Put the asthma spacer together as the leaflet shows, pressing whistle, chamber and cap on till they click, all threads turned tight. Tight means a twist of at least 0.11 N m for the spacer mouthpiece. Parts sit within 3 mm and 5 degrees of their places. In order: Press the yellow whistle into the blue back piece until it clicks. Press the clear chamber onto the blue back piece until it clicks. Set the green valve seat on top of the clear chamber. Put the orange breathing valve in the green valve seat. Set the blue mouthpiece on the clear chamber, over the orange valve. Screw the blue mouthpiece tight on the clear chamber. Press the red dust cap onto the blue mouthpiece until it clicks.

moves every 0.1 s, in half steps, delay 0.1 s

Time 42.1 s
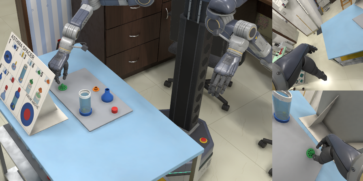C539 R413801639500600500446500416014t515526624i515567625m506544575r490540566l479539560e442744739 L583748567500600500562500579096t515512623i521394624m504394625r487393622l472396602e652747613

R502498500
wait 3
R502510500
R504522501
R502526500
R502526500
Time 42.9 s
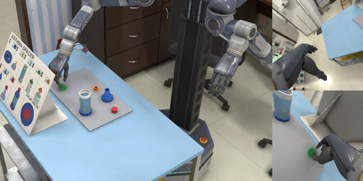C539 R413805639500600500446500416014t515526624i515567625m506544575r490540566l479539560e443746738 L583748567500600500562500579096t515512623i521394624m504394625r487393622l472396602e652747613

R502522500
R500514502
hold
R502500502
hold
hold
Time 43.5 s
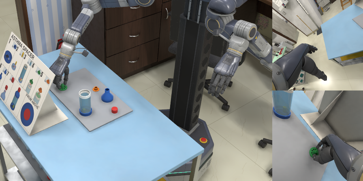C539 R413808639500600500446500416014t515526624i515567625m506544575r490540566l479539560e444748738 L583748567500600500562500579096t515512623i521394624m504394625r487393622l472396602e652747613

Rt500504500i500497500
Rt500505500i500496500
Rt500505500i500496500
Rt500504500i500495500
Rt500504500i500495500
Rt500504500i501495500
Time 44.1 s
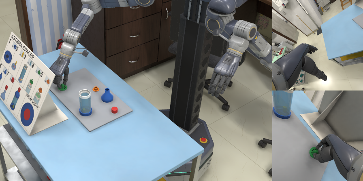C539 R413808639500600500446500416006t515532624i515563625m506543575r490540566l479539560e444748738 L583748567500600500562500579096t515512623i521394624m504394625r487393622l472396602e652747613

Rt500504500i501495500
Rt500505500i501495500
Rt500504499i500496499m500500499l500500499
Rt501508497i501493497m500500497r500500498l500500498
R500498502t501510496i502490496r500500497l501500497
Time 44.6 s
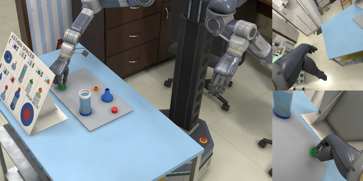C539 R413808639500600500446500416001t515535625i516558626m506543574r490540566l479539560e444748738 L583748567500600500562500579096t515512623i521394624m504394625r487393622l472396602e652747613

R500490502m500500497r500500497e496488497
R502476498t501511497i502489497m500500497r500500497l501501497
R514458484m500500497r500500497
R526444469i501489496m500500497r500500497l500500498
R537434455m500500497r500500497l500500498
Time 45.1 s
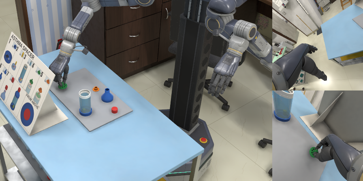C539 R415802636500600500446500416000t515536624i517558626m506544569r490540561l479540555e442744735 L583748567500600500562500579096t515512623i521394624m504394625r487393622l472396602e652747613

R544430443e483462449
R549432436m500500497r500501497l500501498e484458439
R551434434e489462434
R552438432m500500497l500501498e494464428
R554442433e500470427
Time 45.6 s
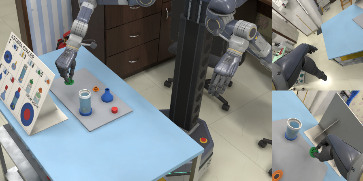C539 R426786622500600500446500416000t515535624i516557625m506544565r490541557l479540552e439735723 L583748567500600500562500579096t515512623i521394624m504394625r487393622l472396602e652747613

R554446429m500501498r499501499l500501499e505468422
R554454429e509468422
R554472431
R549486438
R532504460498500502500
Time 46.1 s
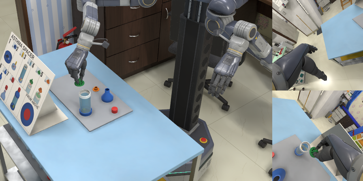C539 R441773602500600501446501416001t515535624i516557625m506545563r490542556l478542551e440727702 L583748567500600500562500579096t515512623i521394624m504394625r487393622l472396602e652748612

R517518482
R505520497
R500514500
R500506502
hold
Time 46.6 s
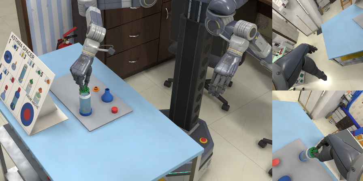C539 R445776596500600500446500416001t515535624i516557625m506545563r490542556l478542551e443729696 L583748567500600500562500579096t515512623i521394624m504394625r487393622l472396602e652747612

hold
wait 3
R500500502
R499504504
R501508504498500502500
R501510506496500501500
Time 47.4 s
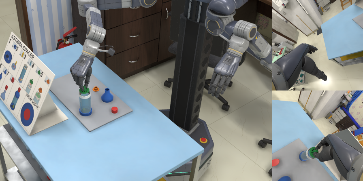C539 R445777596499600500446499416001t515535624i516557625m506545563r490542556l478542551e442730696 L583748567500600500562500579096t515512623i521394624m504394625r487393622l472396602e652748612

R501510506
R501510504
R502512502
R502512502
R500510502
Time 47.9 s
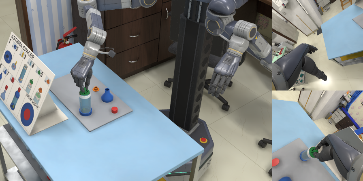C539 R446780596499600498446498416001t515535624i516557625m506545563r490542556l478542551e442732697 L583748567500600500562500579096t515512623i521394624m504394625r487393622l472396602e652748612

R500508502
hold
hold
hold
Rt502507498i501493498r500501500
R500496502t500502500i500498500r500501500
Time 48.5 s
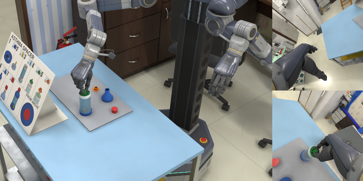C539 R446782596499600498446498416001t515535624i516557625m506545563r490542556l478542551e442733697 L583748567500600500562500579096t515512623i521394624m504394625r487393622l472396602e652748612

Rt500499500i500501500r500499500
R501496504t500498500i500502500r500499500
R501482504t500497499i500503499
R501466506t500495500i499505500m500500501r500500501l500500501
R505456523t500491500i499510500m500499505r500500503l500498504e494476513
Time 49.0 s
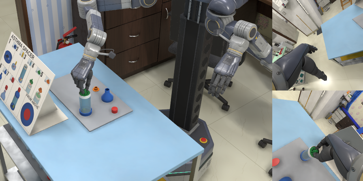C539 R446779596499600498446498416005t515532624i516560625m506545563r490541556l478542551e442731697 L583748567500600500562500579096t515512623i521394624m504394625r487393622l472396602e652748612

R508458545m500499504r500499503l500499503e487472537
R512484572m500499507r500499506l501498505
R516516589m500500504r500499505l501500503
R516536591502498498500m500501504r500500504l500500503
R516550587m500500502r500500502l500500502e494524576
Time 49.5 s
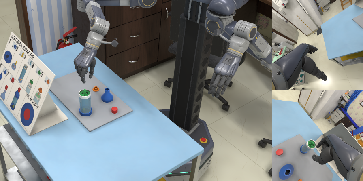C539 R448775610499600498446497416017t515524624i515570626m506543570r490540562l478539557e439730709 L583748567500600500562500579096t515512623i521394624m504394625r487393622l472396602e652748612

R517556581502500498500m500500502r500500502
R516560577m500500502r500500502
R515568571502500498500m500500502l501500501
R512572562
R508568544e513532538
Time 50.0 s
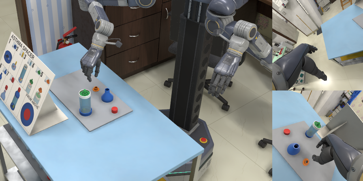C539 R453791632500600499446499416018t515524624i515570626m507544573r490540566l478539559e439739729 L583748567500600500562500579096t515512623i521394624m504394625r487393622l472396602e652748612

R506556527502500500500
R504538515
R501522506
R500508502
hold
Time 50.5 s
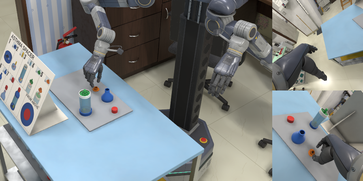C539 R454804638500600500446500416018t515524624i515570626m507544574r490540566l479539559e442746735 L583748567500600500562500579096t515512623i521394624m504394625r487393622l472396602e652748612

R500500502
hold
hold
R502514500
R502528500
R500526500e506510499
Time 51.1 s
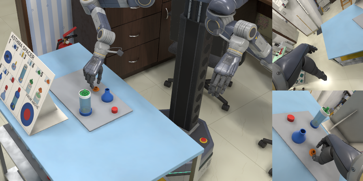C539 R454807638500600500446500416018t515524624i515570626m507544574r490540566l479539559e442747735 L583748567500600500562500579096t515512623i521394624m504394625r487393622l472396602e652748612

R500518502e504502499
Re502502498
R502502502
hold
hold
Rt500504500i500495500
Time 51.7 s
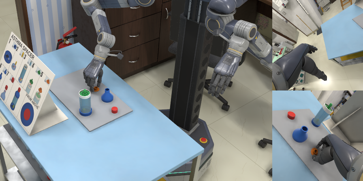C539 R454810638500600500446500416018t515524624i515570626m507544574r490540566l479539559e443748735 L583748567500600500562500579096t515512623i521394624m504394625r487393622l472396602e652747613

Rt500505500i500494500
Rt500505500i500494500
Rt499505500i500494500
Rt499504500i500494500
Rt500504500i501494500
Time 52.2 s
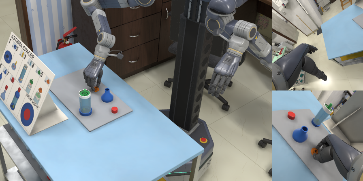C539 R454810638500600500446500416007t515530625i515562626m507544574r490540566l479539559e443748735 L583748567500600500562500579096t515512623i521394624m504394625r487393622l472396602e652747613

Rt501503499i501496499
Rt501507498i501493497m500500499r500500498l500500499
Rt501511497i501489496m500500497r500500497l500500497
R500488502i501490497
R500472498500498500500t501511497m500500497r500500497l501500498
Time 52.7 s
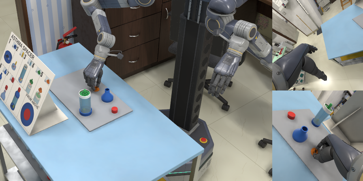C539 R454810638500600500446500416006t515531624i516560625m507544572r490540564l479540557e443748735 L583748567500600500562500579096t515512623i521394624m504394625r487393622l472396602e652747613

R496450487500492500500i502490497m500500497r500500497l501501498
R494430471500488500500m500500497l501501498e481448477
R490420452500484500500m500500497r500500497l500500498
R488418438500482500500m500500497l500500498
R486420427498482500500m500500497r500501497l500500498
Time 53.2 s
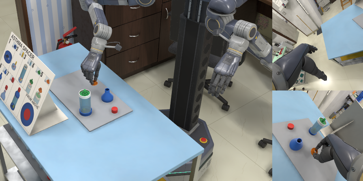C539 R452793630500600501455500411006t515532624i516560626m507544568r490540560l479540554e440739730 L583748567500600500562500579096t515512623i521394624m504394625r487393622l472396602e652747613

R485424421498482500500e493454436
R485432419498482500500m500500497r500501498l500501498
R483438415498482500500
R483450417500484500500
R484464423500486500500t502510497m500501499r499501499e514488425
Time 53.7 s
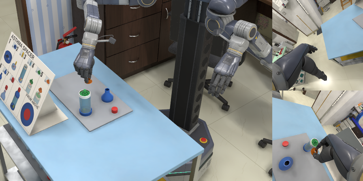C539 R448775607500600500471500404006t515532624i516560626m507544564r490541557l478541551e439728712 L583748567500600500562500579096t515512623i521394624m504394625r487393622l472396602e652747613

R488486444498488500500e511492449
R492506469e510504471
R495512489498498502500
R498510498
R500510502500500500500
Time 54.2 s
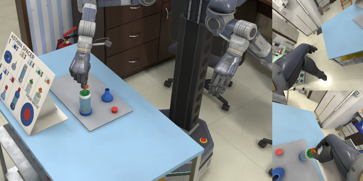C539 R446774596500600500478500403006t516532624i516560626m507545563r490542556l478541551e441727700 L583748567500600500562500579096t515512623i521394624m504394625r487393622l472396602e652747613

R500502502
hold
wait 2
R499500504498500500500
R497506504496500497500
R495510505495500495500
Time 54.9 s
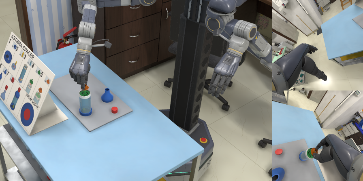C539 R445775596500600500478500403006t516532624i516560626m507545563r490542556l478541551e441728700 L583748567500600500562500579096t515512623i521394624m504394625r487393622l472396602e652747613

R495510505493500495500
R497510506
R501510504
R502510502
R502510502
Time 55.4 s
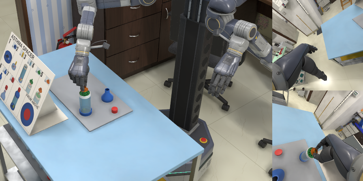C539 R445778596503600496478496403006t516532624i516560626m507545563r490542556l478541551e441732702 L583748567500600500562500579096t515512623i521394624m504394625r487393622l472396602e652747613

R500510502
R500510502
R500510502
R502510502
R501510504
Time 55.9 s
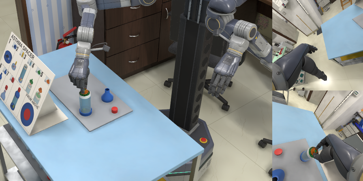C539 R445781596503600496478496403006t516532624i516560626m507545563r490542556l478541551e441733702 L583748567500600500562500579096t515512623i521394624m504394625r487393622l472396602e652747613

R499508504
R500504502
R500500502
hold
hold
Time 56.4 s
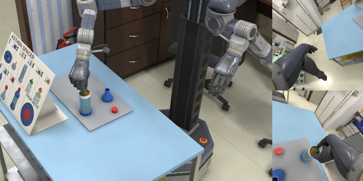C539 R445783596503600496478497403006t516532624i516560626m507545563r490542556l478541551e441735702 L583748567500600500562500579096t515512623i521394624m504394625r487393622l472396602e652747613

R500496502t501506498i500494498r500501500 L485504504501500504500
Rt500501500i500499500r500501500 L465512507505500507500
R500496502t500499500i500501500r500499500 L440522510511500512500
R500494502t500498500i500502500r500499500 L424528512512500516500
R500482502t500497500i500503500 L414532512514500518500
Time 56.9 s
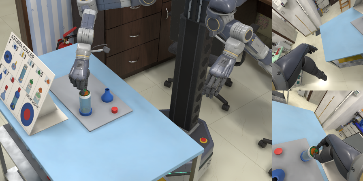C539 R445782596503600496478496403008t515530624i516562626m507545563r490542556l478541551e441734702 L576750568495600505562500579096t515512623i521394624m504394625r487393622l472396602e649749611

R503468505500498500500t500494500i500507500m500500502r500500501l500499501e496478499 L409534514515500520500e459530474
R512456514500494500500i500507500r500500502l501498503 L407536513515500520500
R523454525502490502500m500498507r500499506l501498505 L407536515513500520500
R538482544502484502500m500498508r500499504 L407534515513500520500
R555518558502480502500i499500500m499499507e492510545 L407534513515500520500
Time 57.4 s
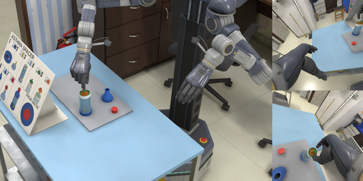C539 R447774599502600496482497402018t515524624i516569626m507544566r490541559l479539554e440729704 L550760571477596519562500578096t515512623i521394624m504394625r487393622l472396602e637758604

R558542562502478502500m499500504r500500502l500500502 L407536515515500520500e451532491
R556548560502478502500 L407536515513500520500
R553552556504478501500m500501502r500500502l500500502 L409536514513498520500
R549554551504478501500r500500502 L409538514515498520500
R541548542502482502500r500500502l500500502 L407536513515500520500
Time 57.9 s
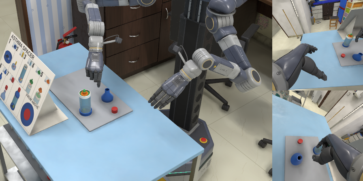C539 R462784614501600498502498400018t515524624i515570626m506543573r490540563l478539558e439735716 L524770575460586532562500578096t515512623i521394624m504394625r487393622l472396602e623768602

R530538530502486500500r500500502 L409536516513500520500e449526503
R518526519502492500500 L413536516514500518500e453522504
R509514509 L419534513512498518500e455520506
R503506505 L436524509510498516500
L459516506507500511500
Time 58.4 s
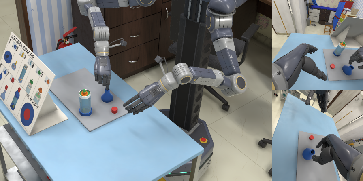C539 R469793621500600500513500401018t515524624i515570626m506544574r490540566l478539560e440741721 L497780579446572544562499578096t515512623i521394624m504394625r487393622l472396602e608776604

L481506503
hold
hold
hold
hold
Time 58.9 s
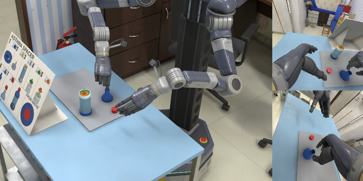C539 R469793621500600500512500401018t515524624i515570626m506544574r490540566l478539560e440741721 L493782580443569545562500578096t515512623i521394624m504394625r487393622l472396602e606777604

hold
L502498502
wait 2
Ri500500499 L502498502
Rt500496501i500505501m500500504
Rt499486502i500517502m499505523
Rt500474501i503527501m498528544
Rt500470498i507525498m499551544
Rt501478496i506519496m501556525
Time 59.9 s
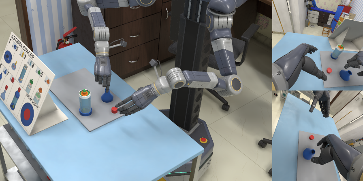C539 R469793621500600500512500401056t515504627i517593627m504558611r490540566l478539560e440741721 L493782580443569545562500578096t515512623i521394624m504394625r487393622l472396602e606777604

Rt500489497i506510497m502534506
Rm502516500
hold
Rm500503500
hold
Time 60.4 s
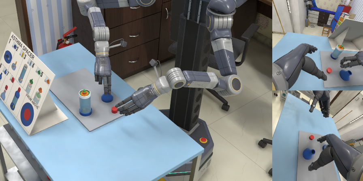C539 R469793621500600500512500401096t515488623i524602625m507606626r490540566l478539560e440741721 L493782580443569545562500578096t515512623i521394624m504394625r487393622l472396602e606777604

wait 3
Li499500500m500507500r500502500
Li497500500m500533494r500520501l501508504
Li495500500m501555473r501552487l503537506
Li495500500m502550457r502562457l507561486
Lm502527461r502541447l506553460
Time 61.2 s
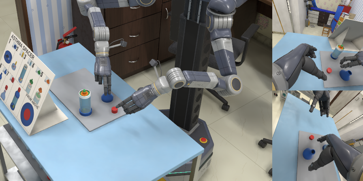C539 R469793621500600500512500401096t515488623i524602625m506606625r490540566l478539560e440741721 L493782580443569545562500578079t515512623i517395624m505441609r488433616l474421609e606777604

Ll505526456
Lm500503492r501501488
Lm500501495r500500498
Lm500500496r500500498
Lr500499497l500500498
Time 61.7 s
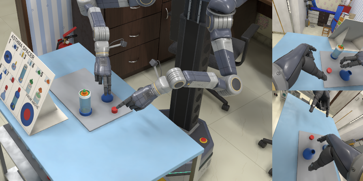C539 R469793621500600500512500401096t515488623i524602625m506606625r490540566l478539560e440741721 L493782580443569545562500578072t515512623i515395624m506457576r490460569l479462563e606777604

Lr500500498
Lr500500498l500500498
hold
hold
Ll500499499
hold
hold
hold
hold
hold
Ri500503499
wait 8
R504514501t500510502i500495501m500495500 Lt500495502i500511502
R506532499t500515502i500488501m500488500e503512494 Lt500488502i500517502
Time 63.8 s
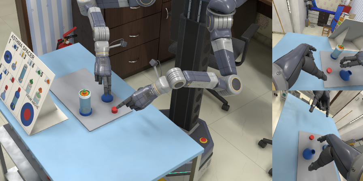C539 R469793621500600500512500401096t515488623i524604625m506606625r490540566l478539560e440741721 L493782580443569545562500578072t515512623i515395624m506457574r490460566l478461560e606777604

R504546501t500513501i500490500m500488500e505518497 Lt500489501
R502550500t500504500i500494499m500490500 Lt500488500i500504500
R502550502t500502500i500500499 Lt500497500i500503500
R502546502t500501500i500501500m500499500 Lt500479500i501523498m500500498r500500498l501500498
R502532500t500506500i500499500m500499500r500500499l501500499 Lt500497500i500503500m500500499r500500501l501500500
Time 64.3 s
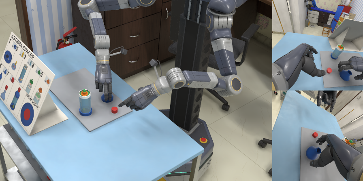C539 R469805621500600500512500401075t515502625i523592626m506592625r490540566l478539560e441747721 L493782580443569545562500578049t515497625i515410626m506457574r490460566l478461560e606777604

R502520502t500499500i500501500r500500501l501500500 Lt501478497i501517498m500500498r500500499l500500498
R502508502t500504500i500497500m500496500r500500499l501500499 Lt500507499i500488500m500500501r500500501l500500501
Rt500500499i500501500m500499500r500500501l500500501 Li500490500
Rt500505500i500498500m500498500r500500499l500500499
Rt500497500m500501500r500500501l500500501
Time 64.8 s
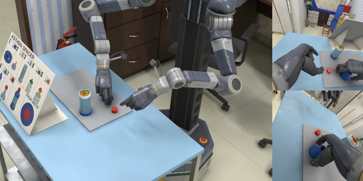C539 R469811621500600500512500401069t515506625i523591626m506589625r490540565l479539559e442750721 L493782580443569545562500578038t515489624i515416626m506457574r490460566l479461560e606777604

Rt500504500i500498500m500496500 Lt500502500
Ri500497500m500495500
Rt500504500i500497500
Rt500504500i500497500m500495500
Rt500504500i500497500m500495500
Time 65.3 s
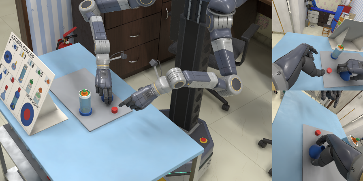C539 R469810621500600500512500401062t515509624i523588626m506585625r490540566l479539560e442750721 L493782580443569545562500578045t515495624i515412626m506456574r490460566l479461560e606777604

Ri500497500m500495500
Rt500504500i500496500m500495500
Rt500499500i500496500m501500500
Ri500496500
Ri500496500
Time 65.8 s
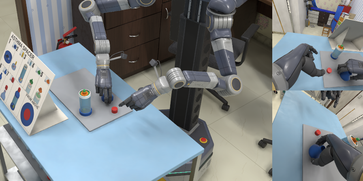C539 R469810621500600500512500401055t515511625i523582626m506581626r490540566l479539560e442750721 L493782580443569545562500578045t515495624i515412626m506456574r490460566l479461560e606777604

Ri500495500
Ri500499500
Rt500505500m499497500r500500499l500500499
Rt501510499i500498499m499495499r500500497l500500497
R502496500t501511499i500496499m500495499l501500497 L500500502
R502486500500498500500t500511499i500494499m500494499r500500497 L486504502504500503500
R500470500500494500500i500493500r500500497l501501497 L467512506507500507500
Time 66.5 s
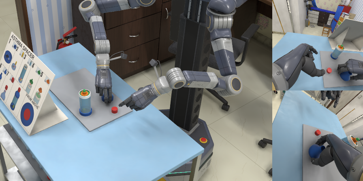C539 R469810621500600500512500401052t515513624i524580625m506580625r490540564l479539558e442750721 L493782580443569545562500578045t515495624i515412626m506456574r490460566l479461560e606777604

R498446500500488500500e488464496 L444522508508500513500
R495422495500480500500r500500497l500500498e485450492 L424530512512498516500
R486406486500476500500r500500497l500500498e488452482 L413536514514498518500
R477402477500472500500e492456471 L409538518513500520500
R467406463500470500500t501511499i499494499r500501497l500501498 L408540522515500520500
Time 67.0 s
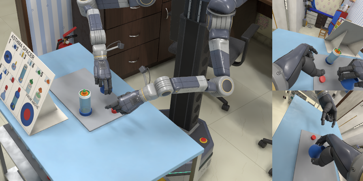C539 R467794619500600500526500403052t515513624i524579626m506579625r490540560l479539554e440740719 L476788582436557551562500578045t515495624i515412626m506456574r490460566l479461560e596779605

R456416452500470500500 L412540526515498520500
R446434440500470500500 L423538534510498516500
R439452433500472500500r499501499l500501499e517478407 L438534540505498509500
R440476435500474500500e525482409 L455524534503498505500
R449494445498480500500e528490413 L470516526
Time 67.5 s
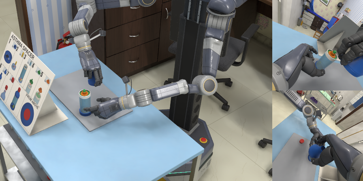C539 R454774605500600500552500414051t515513624i524579625m506579625r490541557l478541552e441732702 L453798590429542557562500578045t515495624i515412626m506456574r490460566l479461560e579781610

R467506463498488500500r500501499l500501499 L479510521
R482508483500494502500 L483508518
R492506497 L492504511
L499500506
hold
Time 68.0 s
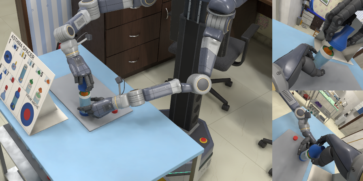C539 R446775596501600500561500421051t515513624i524579625m506579625r490542556l478542551e446731689 L447802595428541557562500578045t515495624i515412626m506456574r490460566l479461560e574781612

hold
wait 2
Lt500495500i500504500
hold
Lt500495500i500505500
Lt500496500i500505500
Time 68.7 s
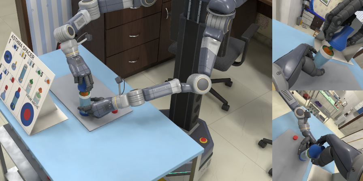C539 R446775596500600500561500421051t515513624i524579625m506579625r490542556l478542551e446731689 L447802595428541557562500579041t515491624i515415626m506456574r490460566l479461560e574781612

Lt500496500i500505500
Li500505500
Lt500496500i500505500
Li499500500
Lt500496500i500499500
